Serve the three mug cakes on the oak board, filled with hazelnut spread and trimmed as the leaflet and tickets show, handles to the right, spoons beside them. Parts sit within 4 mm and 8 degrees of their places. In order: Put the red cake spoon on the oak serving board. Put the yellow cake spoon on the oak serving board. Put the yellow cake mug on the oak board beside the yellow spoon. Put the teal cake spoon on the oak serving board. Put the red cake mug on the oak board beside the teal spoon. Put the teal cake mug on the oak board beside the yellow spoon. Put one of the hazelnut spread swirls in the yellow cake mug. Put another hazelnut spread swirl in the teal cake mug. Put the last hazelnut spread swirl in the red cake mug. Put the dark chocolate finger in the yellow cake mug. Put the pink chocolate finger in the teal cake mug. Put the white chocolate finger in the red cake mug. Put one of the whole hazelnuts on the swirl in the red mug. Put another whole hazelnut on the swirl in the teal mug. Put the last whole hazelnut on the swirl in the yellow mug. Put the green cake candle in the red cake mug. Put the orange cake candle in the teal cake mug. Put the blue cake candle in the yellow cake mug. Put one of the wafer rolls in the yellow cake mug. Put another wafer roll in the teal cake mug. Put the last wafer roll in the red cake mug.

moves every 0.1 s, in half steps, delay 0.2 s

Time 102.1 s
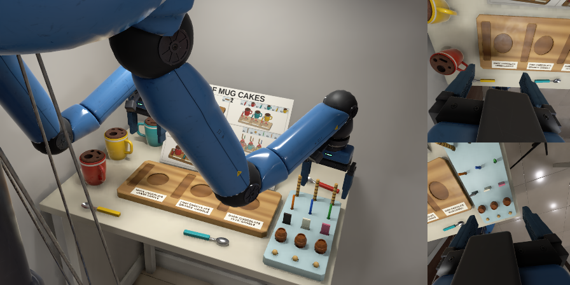C531 R572664471500600500587500451094e512624422 L452664532500600500587500451094e404629473

hold
R504502488500496500500 L513494507
R508506471500488500500 L531488515500496500500
R515514452500480500500 L555480527500494500500
R523518433500472500500 L573472535500494500500
R526520423500468500500 L584464538501492498500
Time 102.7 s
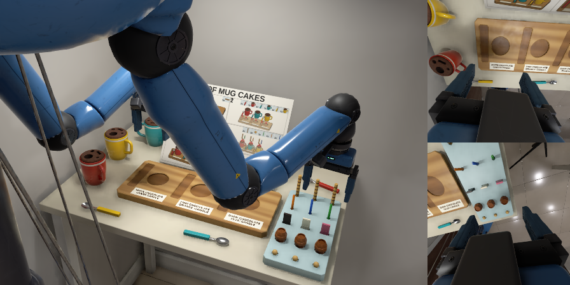C531 R573665466500600500590500457094e512625420 L456662535500600500588500453094e407628475

R526520423500466500500 L585464539501492498500
R524522421500466500500 L585464539500492500500
R524520421500468500500 L582462539500492500500
R522520422498468499500 L584462538501492498500
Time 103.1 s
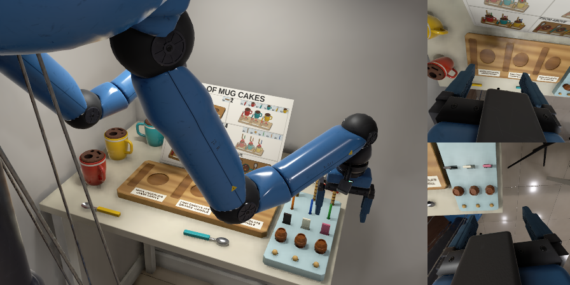C531 R579670450500600500598500480094e511627413 L475655543500600500591500458094e420619486

R523520423498468499500 L584464538501492498500
R519516435500474500500 L570468533500492500500
R515512452500480500500 L553476526500494500500
R508506471498488499500 L530486514
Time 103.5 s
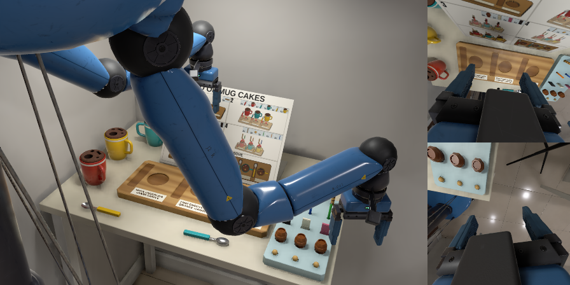C531 R584674433500600500600500504094e510629406 L493647552500600500593500463094e435602496

L511494505
R498498499 L499500502501500498500
R497498500500500500500 L497500500
hold
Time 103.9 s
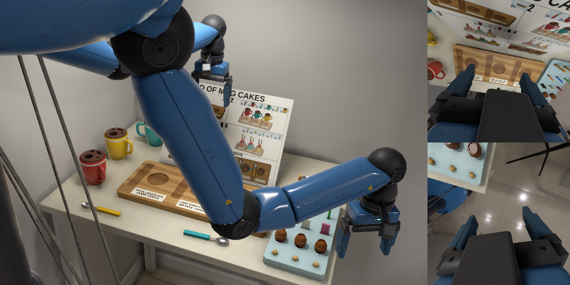C531 R586676428500600500599500512094e510629404 L499645554499600500594501465094e441592500

B501498504
B502494513
B505487525
B508481537
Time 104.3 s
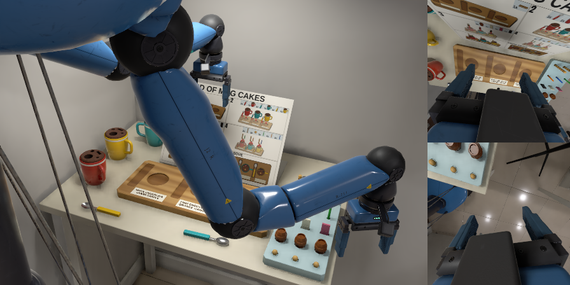C531 R586675429500600500599500513094e511629404 L497645555500600500594500466094e440592500

B510476549
B512472558
B514468565
B516466571
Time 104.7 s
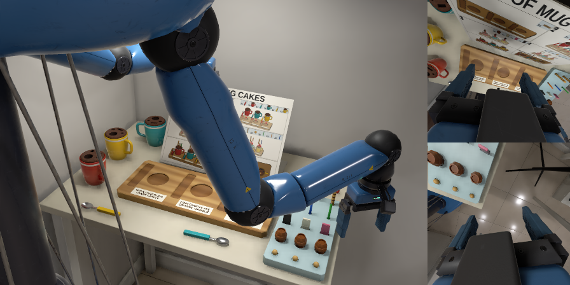C531 R591675449500600500597500525094e518629413 L487645562500600500598500478094e438592501

B516465574
R499500502 B516464575
B516465573
B516467569
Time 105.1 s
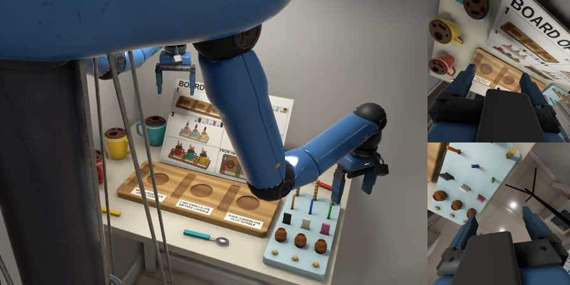C531 R594676484500600500589500545094e530629433 L468645572500600500600500500094e433592501

B514470563
B511473556
B509478546
B507483534
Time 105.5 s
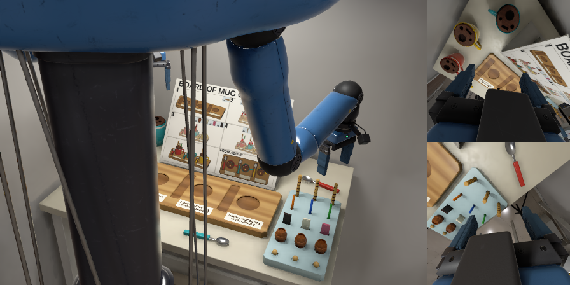C531 R589676517500600500578500563094e537629455 L448645578500600500598500521094e428592501

B504489522
B501495510
hold
hold
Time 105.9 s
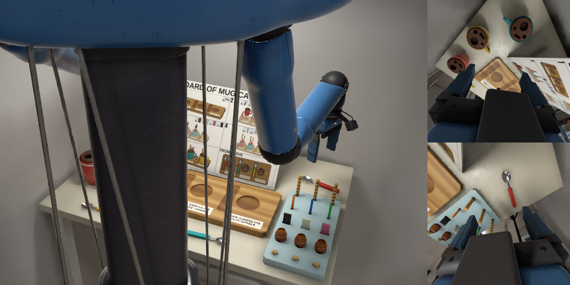C531 R585676532500600500572500570094e539629466 L439645579500600500595500530094e426592500

hold
hold
hold
R509522504500496500460
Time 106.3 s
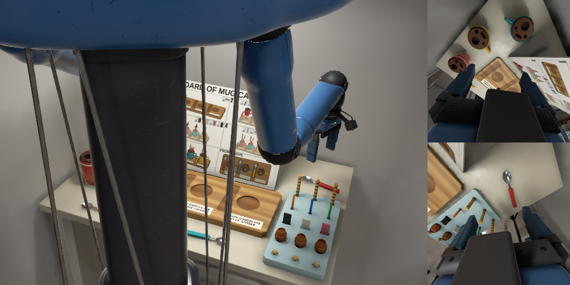C531 R585675531500600500572500570094e539629467 L438645578500600500595500530094e426592500

R519544508500494500460
R525566513500490500460
R530580517500488500500
R534588517501488498460
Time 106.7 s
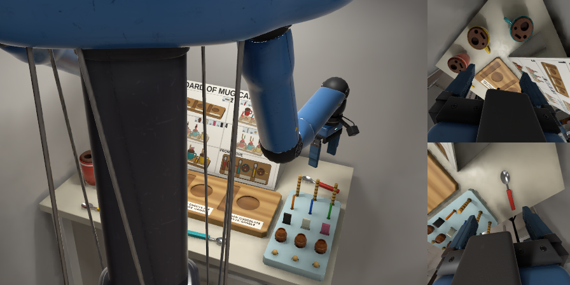C531 R587683532500600499569501572087e541628467 L438645579500600500596500530094e426592500

R534584517501488498461
R527566514501490498500
R517544510503492500500
R509522504
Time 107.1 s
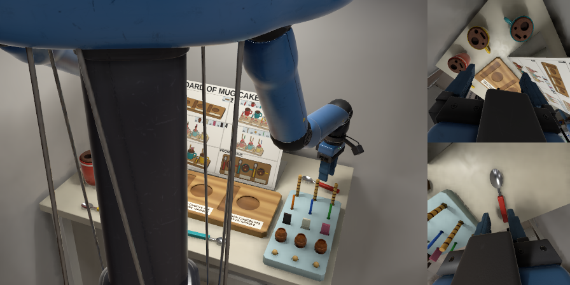C531 R594701536499600499562501578030e547624474 L438645579500600500596500530094e426592500

hold
hold
hold
R500510500
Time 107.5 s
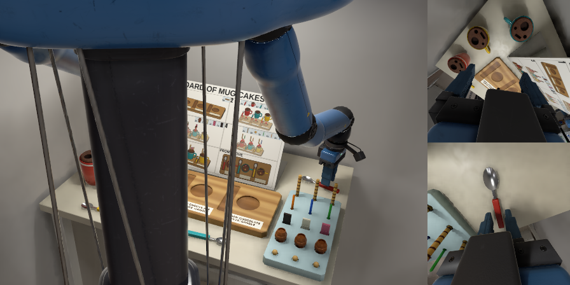C531 R596706537499600500560500580027e550621477 L438645579500600500596500530094e426592500

R498520499500498500500
R498520499
R500518500
R500510500
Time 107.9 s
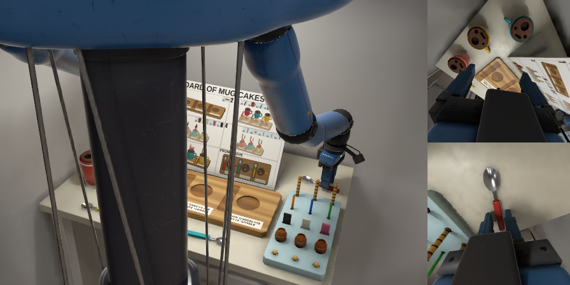C531 R596708537499600500560500580027e550621478 L438645579500600500595500530094e426592500

hold
hold
hold
R500498500500500500482
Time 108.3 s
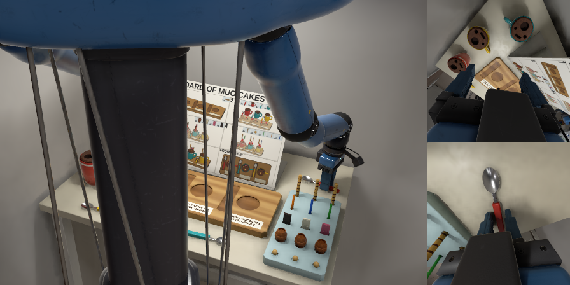C531 R596710537500600500560500580027e551620479 L438645579500600500596500530094e426592500

hold
R500500500
hold
hold
hold
